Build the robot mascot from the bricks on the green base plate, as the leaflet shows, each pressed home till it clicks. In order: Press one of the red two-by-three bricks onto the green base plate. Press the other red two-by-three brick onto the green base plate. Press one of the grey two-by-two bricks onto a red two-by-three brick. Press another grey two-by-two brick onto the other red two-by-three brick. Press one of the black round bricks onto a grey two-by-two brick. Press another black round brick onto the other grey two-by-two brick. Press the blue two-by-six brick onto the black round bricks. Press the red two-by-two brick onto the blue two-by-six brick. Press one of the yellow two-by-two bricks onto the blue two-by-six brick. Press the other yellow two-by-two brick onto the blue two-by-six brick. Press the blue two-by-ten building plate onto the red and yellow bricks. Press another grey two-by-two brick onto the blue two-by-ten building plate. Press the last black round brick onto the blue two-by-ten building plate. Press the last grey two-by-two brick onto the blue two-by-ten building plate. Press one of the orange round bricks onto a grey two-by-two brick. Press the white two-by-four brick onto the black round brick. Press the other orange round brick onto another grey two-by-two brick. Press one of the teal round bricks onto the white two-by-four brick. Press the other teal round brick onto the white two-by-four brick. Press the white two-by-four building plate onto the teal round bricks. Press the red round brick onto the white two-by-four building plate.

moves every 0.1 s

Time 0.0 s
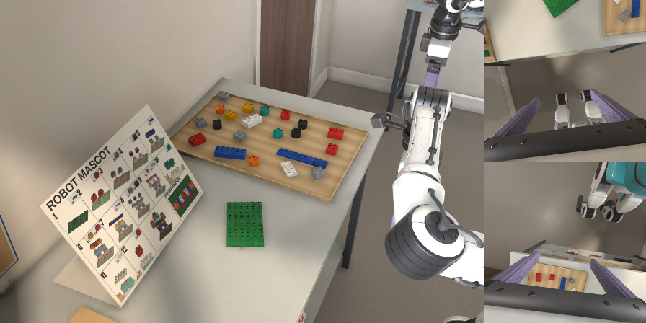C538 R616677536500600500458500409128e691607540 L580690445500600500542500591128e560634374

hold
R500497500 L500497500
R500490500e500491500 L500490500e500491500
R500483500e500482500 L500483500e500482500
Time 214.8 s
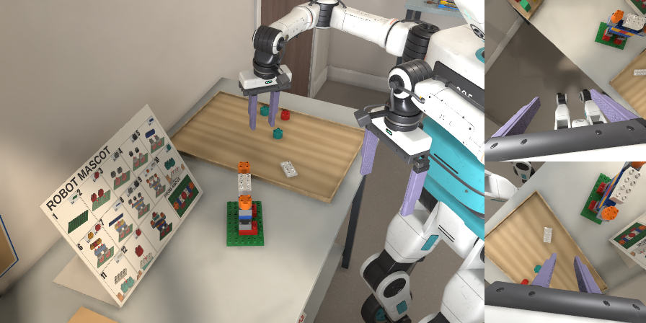C538 R512706551497600508405499468044e556647607 L571681452500600500459500591128e612625390

R517513549498491499500
R517514548498491499500
R517517547498491498500
R516520545498491498500
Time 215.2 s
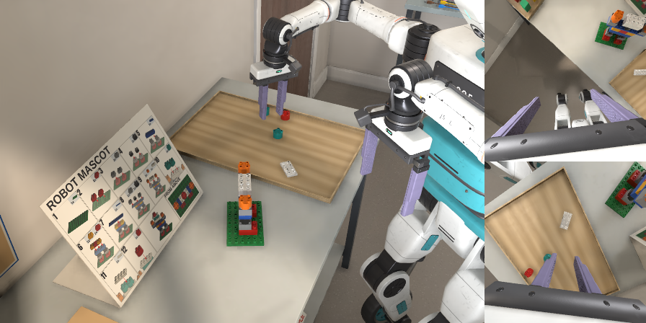C538 R519713573497600504411499455044e575648622 L571681452500600500459500591128e612625390

R515526543498491498500
R513530539499492499500
R510532530499493499500e522502508
R507533520499494499500e512503504 Le499502501
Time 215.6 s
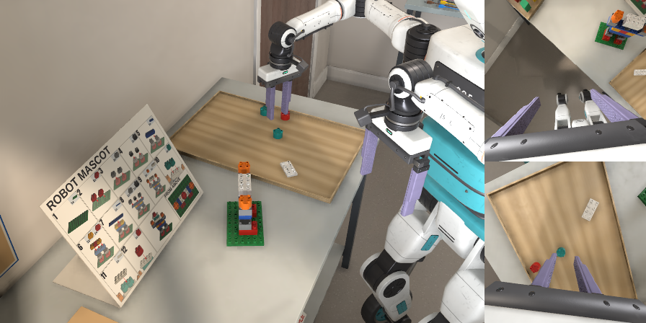C538 R525725589499600501417500444044e589649628 L571681452500600500459500591128e612625390

R504530510499496499500
R501524504500498500500
R500517501500499500500
R500510500
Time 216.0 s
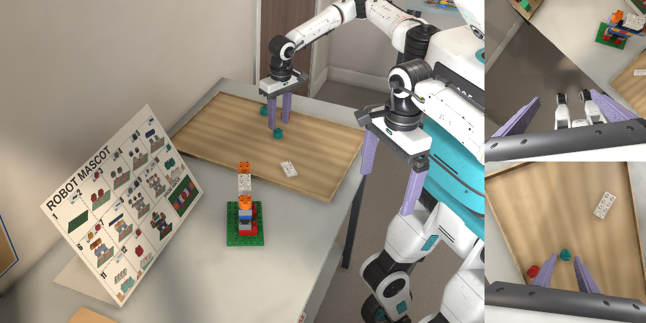C538 R526736592500600500420500440044e589649628 L571681452500600500459500591128e612625390

hold
R500501500
hold
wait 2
R500506500
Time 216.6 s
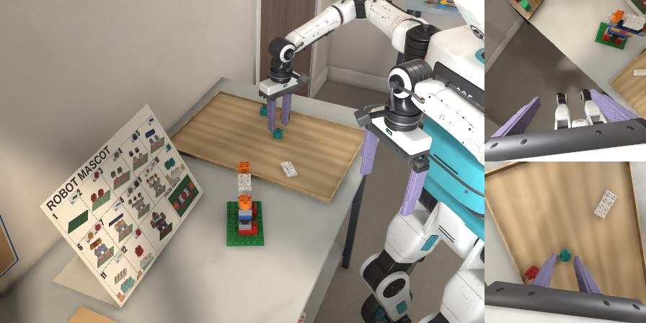C538 R526738592500600500420500440044e589649628 L571681452500600500459500591128e612625390

R500512499
R500515500
R500515500
R500511500
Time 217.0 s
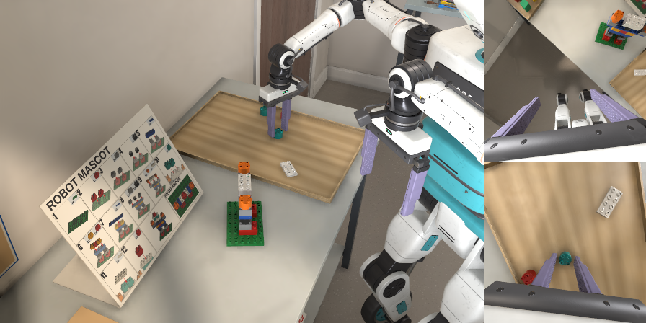C538 R526744592500600500420500440044e586649627 L571681452500600500459500591128e612625390

R500506500
R500503500
hold
hold
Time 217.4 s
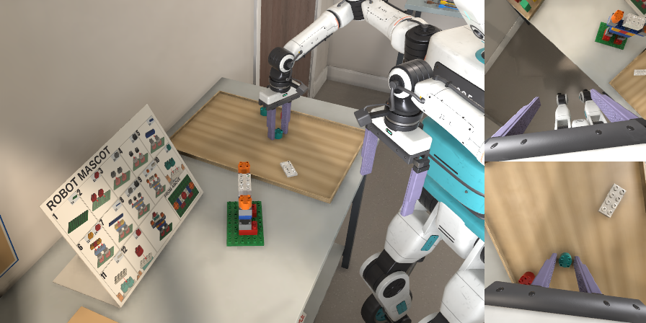C538 R526745592500600500420500440044e586649627 L571681452500600500459500591128e612625390

hold
R500500500500500500460
R500500500500500500460
R500500500500500500460
R500500500500500500468
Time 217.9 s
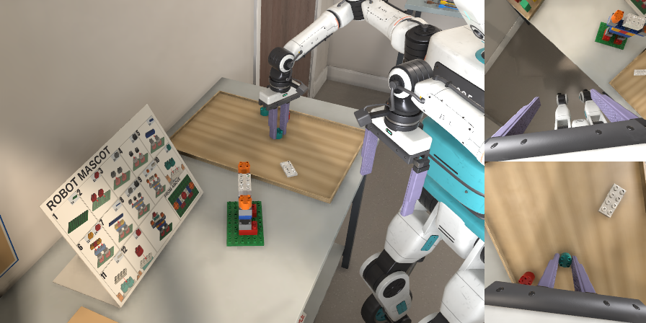C538 R526745592500600500420500440030e586649627 L571681452500600500459500591128e612625390

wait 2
R500497500
R500491500
R500481499
R500470498500501500500
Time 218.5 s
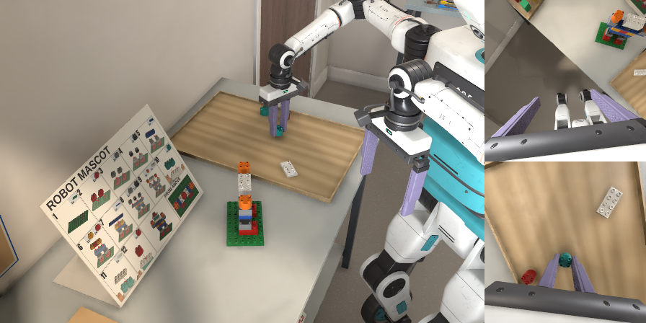C538 R526741592500600500420500440030e587649627 L571681452500600500459500591128e612625390

R498461493500503500500
R495455484500505499500
R492456473500507499500
R489462464500508500500
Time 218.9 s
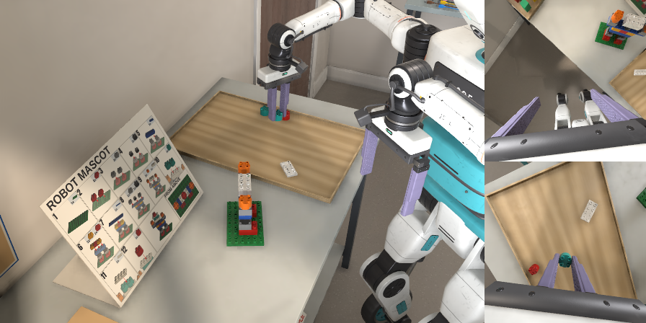C538 R524722585500600500416500446030e586648627 L571681452500600500459500591128e612625390

R487468458500508500500
R486473455500508499500
R485478453500508500500e460497477
R485481451500508500500e461493474 Le501498499
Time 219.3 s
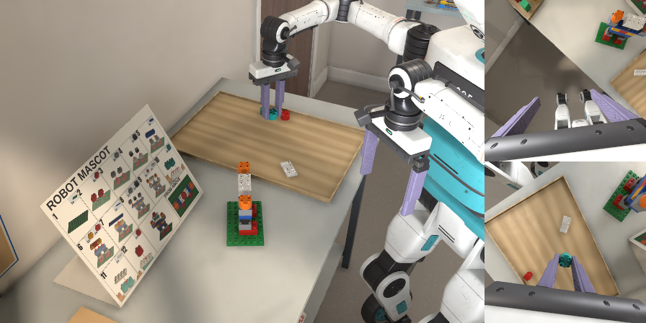C538 R518710565500600500409500458030e570648619 L571681452500600500459500591128e612625390

R485483450500508500500
R484484450500508500500
R485487449499508501500
R485489449499508501500
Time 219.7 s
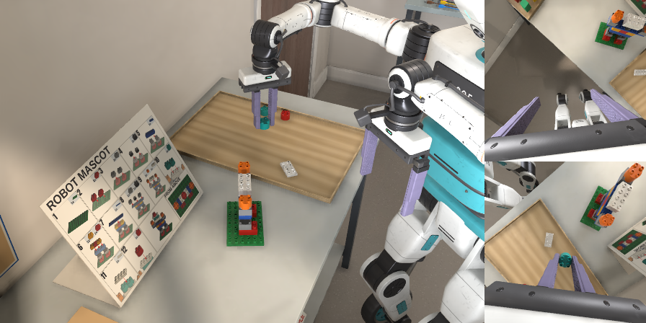C538 R512704546501600501405501468030e553645604 L571681452500600500459500591128e612625390

R484491449499508501500
R484492448500508501500
R484494448500509501500e477492454
R485496449499509501500e481492454
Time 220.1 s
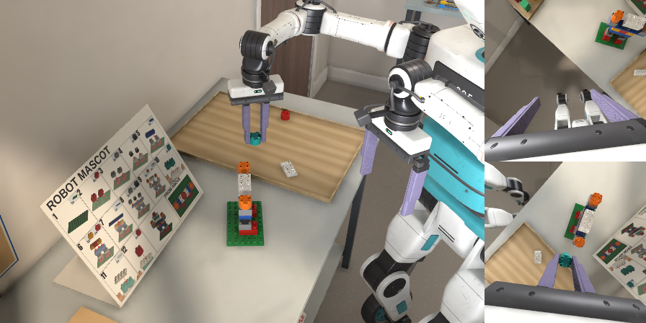C538 R504699520500600501402500482030e541643584 L571681452500600500459500591128e612625390

R485500452499509501500
R486504457499509501500
R490510467499507501500
R494516481500505501500
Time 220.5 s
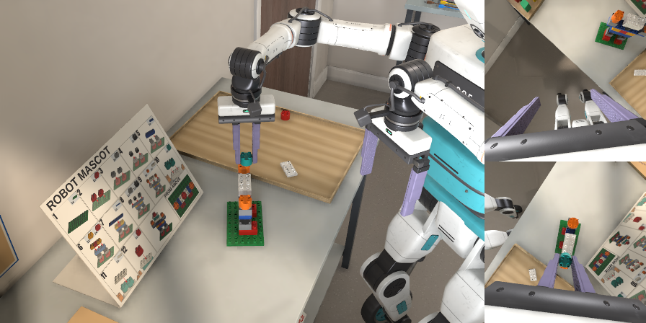C538 R499701501500600500400500495030e536642566 L571681452500600500459500591128e612625390

R497518493500504500500
R498514498
R499508500
hold
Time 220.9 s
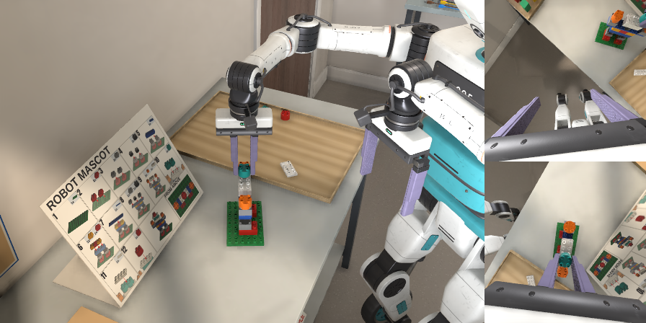C538 R498707499500600500400500499030e536645564 L571681452500600500459500591128e612625390

hold
hold
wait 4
R500503500
R500506500
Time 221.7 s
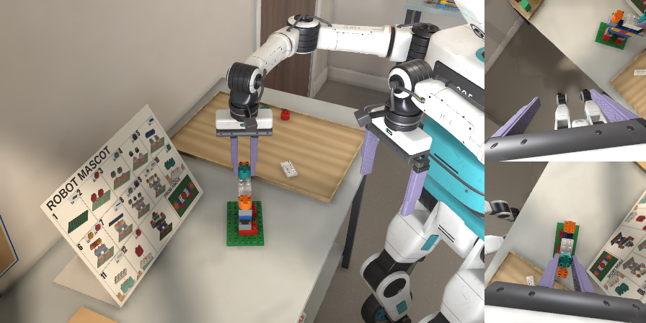C538 R498708499500600500400500498030e536645564 L571681452500600500459500591128e612625390

hold
hold
hold
R500502500
R500504500
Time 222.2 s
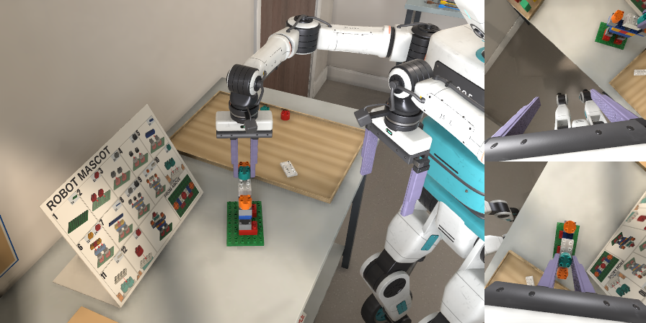C538 R498709499500600500400500498030e536645564 L571681452500600500459500591128e612625390

R500506500
R500507500
R500510500
R500512500
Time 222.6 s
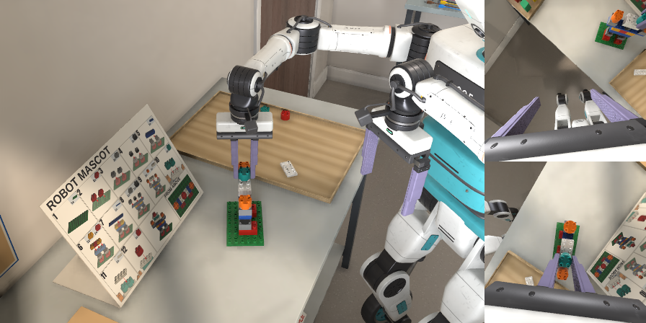C538 R498710499500600500400500499030e536646564 L572681452500600500459500591128e612625390

R500511500
R500511500
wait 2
R500506500
R500502500
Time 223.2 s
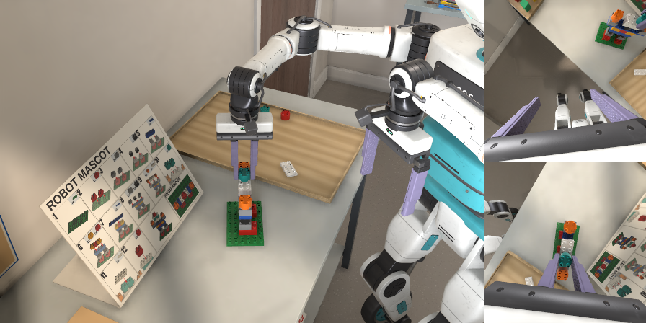C538 R498710499500600500400500499030e536646564 L571682452500600500459500591128e612625390

R500501500
hold
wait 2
R500501500500500500514
hold
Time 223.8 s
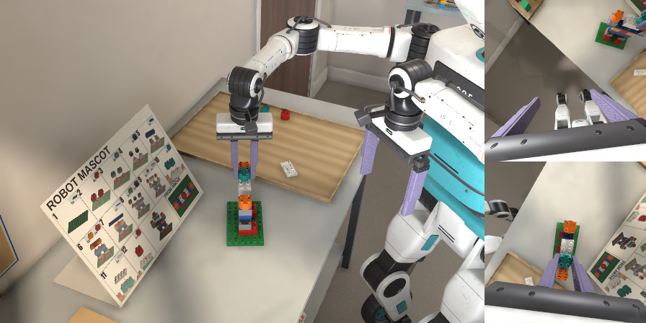C538 R498710499500600500400500499030e536646564 L571681452500600500459500591128e612625390

hold
hold
R500499500
R500494500
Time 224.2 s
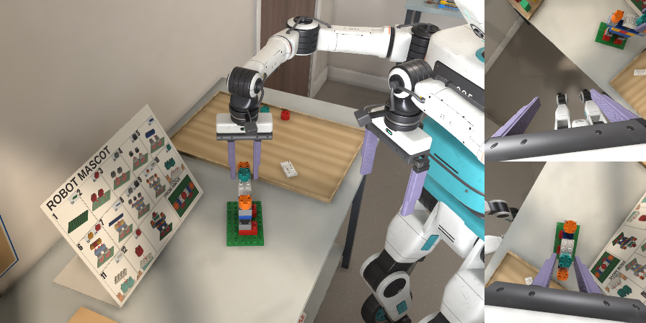C538 R498710499500600500400500499044e536646564 L571681452500600500459500591128e612625390

R500487501
R501479508500497500500
R502475517500493500500
R505481533500491500500
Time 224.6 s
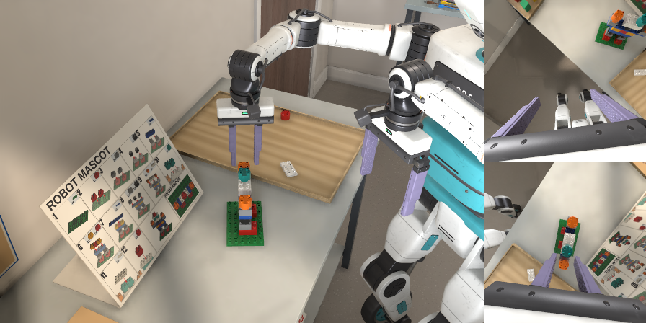C538 R499701505500600500400500491044e536643568 L571681452500600500459500591128e612625390

R507490547500490500500
R508497554500489499500
R508500555500490499500
R509503554501491499500
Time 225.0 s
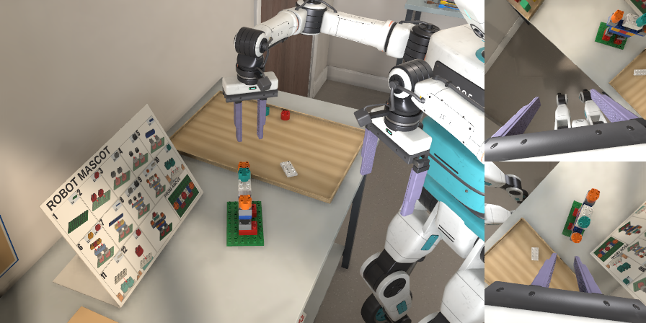C538 R502699528500600499403499476044e543643588 L571681452500600500459500591128e612625390

R509504554501491499500
R508505554500491499500
R508506554500491500500
R508507554501491500500
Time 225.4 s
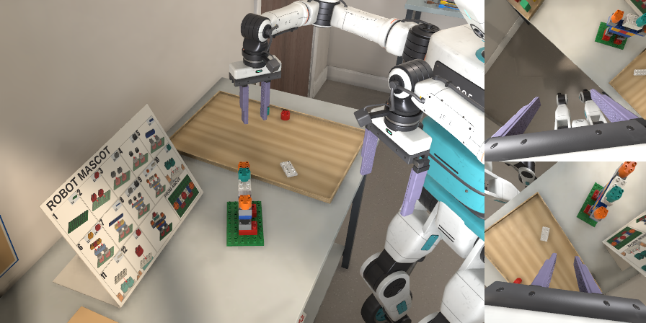C538 R506702552499600499407499463044e555646606 L571681452500600500459500591128e612625390

R508507554501492499500
R508508554501492499500
R508509553500491500500
R508510553500491500500
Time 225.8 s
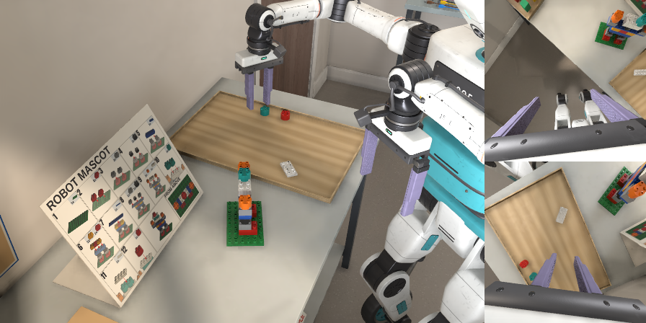C538 R509706576500600499413499450044e569648618 L571681452500600500459500591128e612625390

R508512553501492500500
R508513552501492500500
R508515552501491500500
R508517552500491500500e524504510 Le500500500
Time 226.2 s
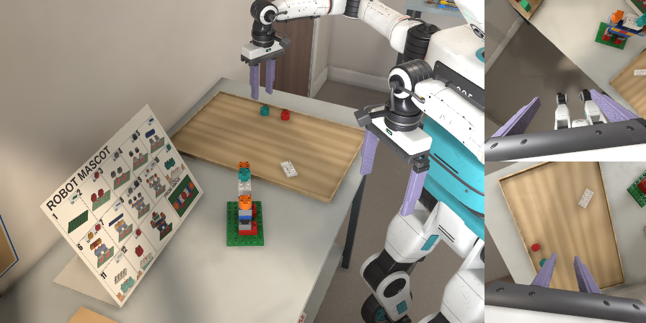C538 R513712600500600500420500439044e582648625 L571681452500600500459500591128e612625390

R507520551500491500500
R506524547501491500500
R507529544501491500500
R506532535500492500500
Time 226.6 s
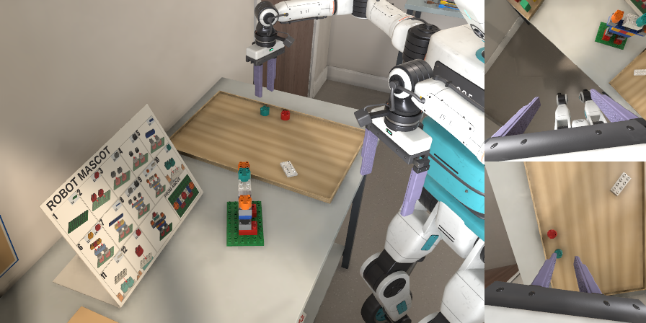C538 R516723620500600499429500429044e590649628 L571681452500600500459500591128e612625390

R504533525501493500500
R502530514501495500500
R501525505500497501500
R500517501
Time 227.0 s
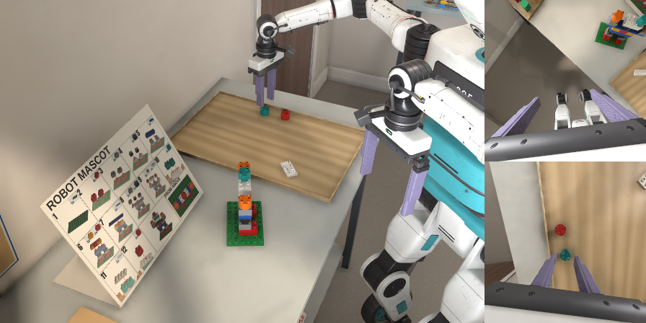C538 R517736625500600499434500425044e589649628 L571681452500600500459500591128e612625390

R499510500
R499505500
hold
hold
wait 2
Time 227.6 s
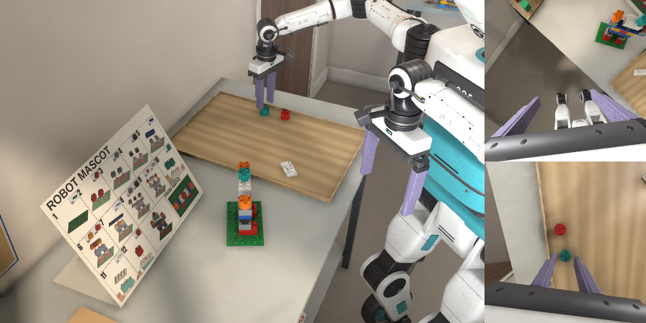C538 R517738625500600500434499425044e589649628 L571681452500600500459500591128e612625390

R500506499
R500512499
R500515500
R500515500
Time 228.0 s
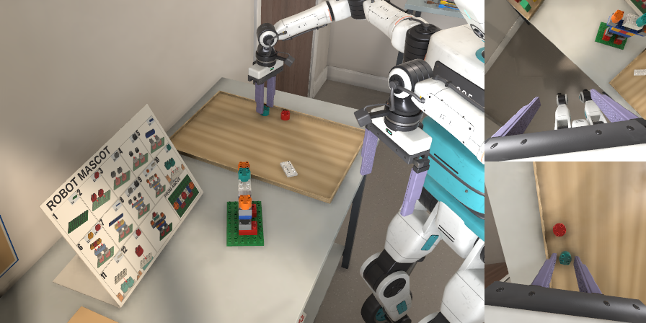C538 R517743625500600500434500425044e587649627 L571681452500600500459500591128e612625390

R500511500
R500507500
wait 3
R500500500500500500460
R500500500500500500460
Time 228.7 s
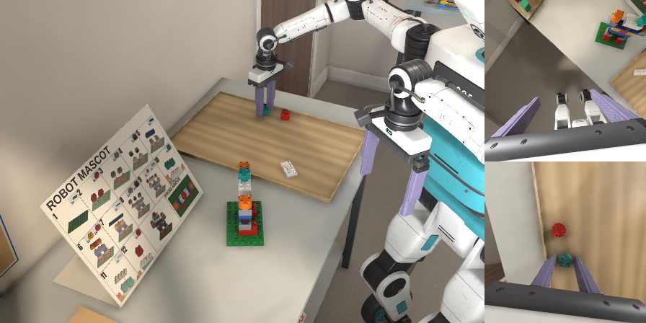C538 R517746625500600500434500425044e586649627 L571681452500600500459500591128e612625390

R500500500500500500460
hold
R500500500500500500461
hold
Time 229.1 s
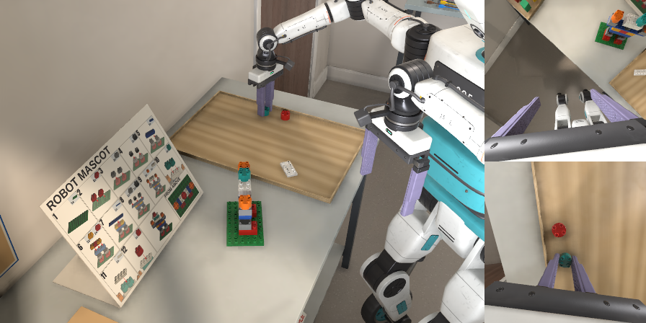C538 R517746625500600500434500425030e586649627 L571681452500600500459500591128e612625390

R500497500
R500491500
R500481499500501500500
R500469498e509501503
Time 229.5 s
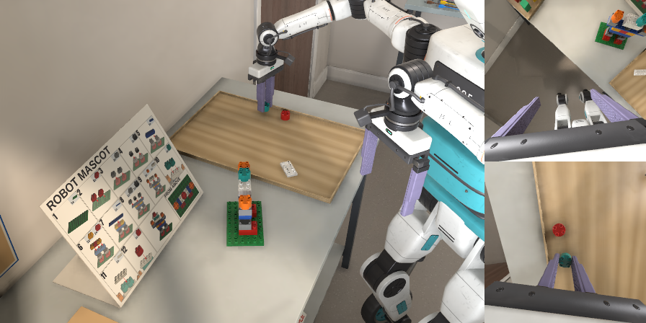C538 R516739625499600500434499425030e588649628 L571681452500600500459500591128e612625390

R499460491500503499500e508502502
R498456480500506499500e504501500
R496458469500508499500e497500499
R495464461500509499500e491500497
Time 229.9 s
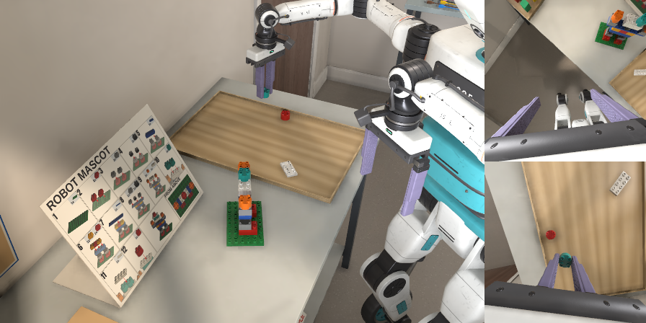C538 R515721615500600500427500432030e590649628 L571681452500600500459500591128e612625390

R494470455500508499500
R493475452500508500500
R492479450500508500500
R492481449499508500500
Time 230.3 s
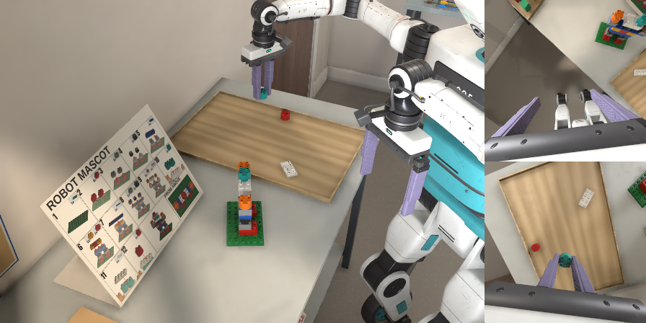C538 R513711596500600501420500440030e582649625 L571681452500600500459500591128e612625390

R493483448499508500500
R493485447499508500500
R493486447499508500500
R493487447500508500500
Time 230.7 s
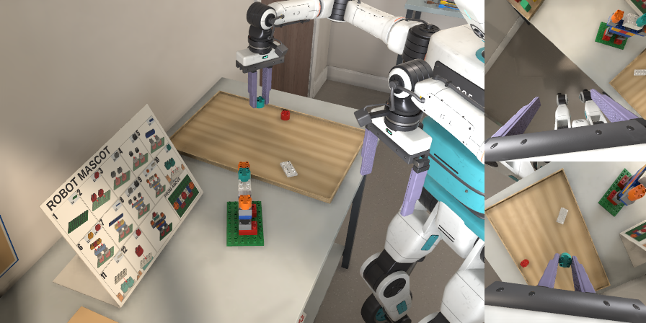C538 R509704573500600500413500451030e569647618 L571681452500600500459500591128e612625390

R492489446500508500500
R492490446499508500500e469493472
R492491447499508500500e470491469
R492492447499508500500e472491467
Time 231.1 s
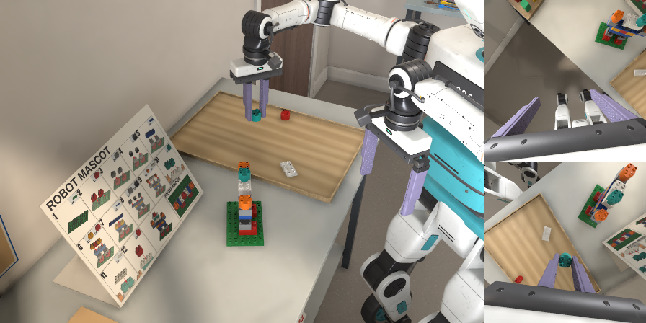C538 R506699546500600500407500464030e554644605 L571682452500600500459500591128e612625390

R493493446499508500500
R492493446500508501500
R492494445500508501500
R492495445499508501500
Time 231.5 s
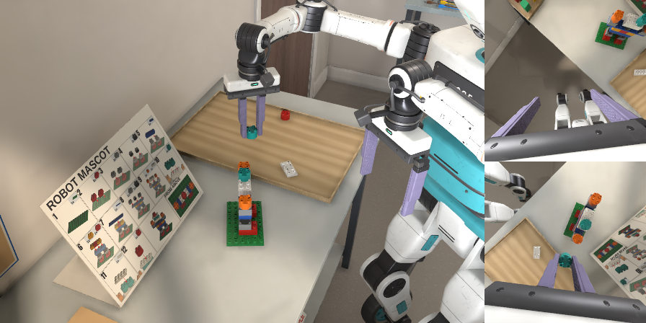C538 R502696522500600500403500476030e542641587 L571681452500600500459500591128e612625390

R492497446499509501500
R492499447499509501500
R493502449500509501500
R494504454500509501500
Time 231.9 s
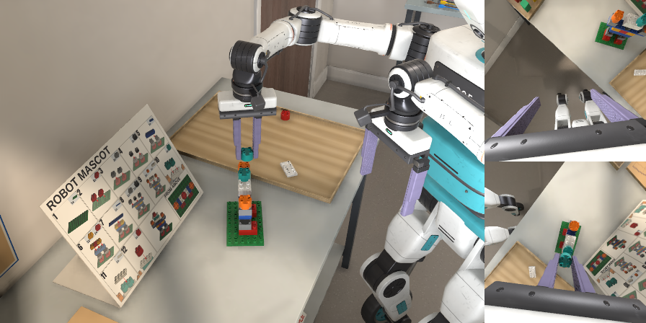C538 R499696498500600500401500490030e536640565 L571681452500600500459500591128e612625390

R495509466499508501500
R497516480499507500500
R498517491499504500500
R499513497
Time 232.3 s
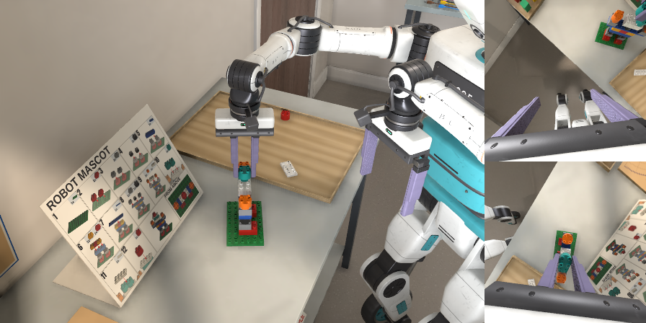C538 R498702490500600500400500498030e535642556 L571681452500600500459500591128e612625390

R500507500
hold
R500500500
hold
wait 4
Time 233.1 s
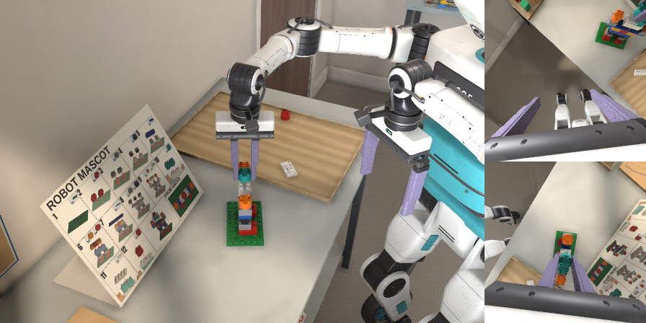C538 R498703490500600499400500498030e535643556 L571681452500600500459500591128e612625390

R500508501
R500514502
R500513502
R500509501
